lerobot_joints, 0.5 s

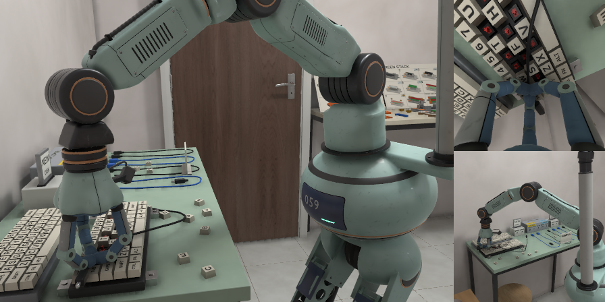R joints -10 50 66 -1 55 -87, 612 108 880, 2 1 -100, -12 99 1, 0, tips 0 -5 131, 4 3 131, -7 4 131. Torso joints 275. Base. Camera 690 659 1173, -48 -85 -23, -87 49 -2
{"j1.pos": -9.6, "j2.pos": 49.6, "j3.pos": 66.5, "j4.pos": -1.2, "j5.pos": 55.0, "j6.pos": -86.9, "grip.pos": 0, "thumb_x.pos": 0.0, "thumb_y.pos": -5.4, "thumb_z.pos": 130.7, "index_x.pos": 3.6, "index_y.pos": 3.4, "index_z.pos": 131.1, "middle_x.pos": -6.9, "middle_y.pos": 4.3, "middle_z.pos": 130.7, "t1.pos": 275.1, "forward.pos": 0.0, "left.pos": 0.0, "turn_left.pos": 0.0}

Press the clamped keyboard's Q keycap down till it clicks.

{"j1.pos": -9.7, "j2.pos": 48.9, "j3.pos": 67.7, "j4.pos": -1.4, "j5.pos": 55.2, "j6.pos": -86.7, "grip.pos": 0, "thumb_x.pos": 0.0, "thumb_y.pos": -0.4, "thumb_z.pos": 124.7, "index_x.pos": -5.4, "index_y.pos": -2.6, "index_z.pos": 120.1, "middle_x.pos": 3.1, "middle_y.pos": -1.7, "middle_z.pos": 120.6, "t1.pos": 274.3, "forward.pos": -0.1, "left.pos": 0.2, "turn_left.pos": 0.0}
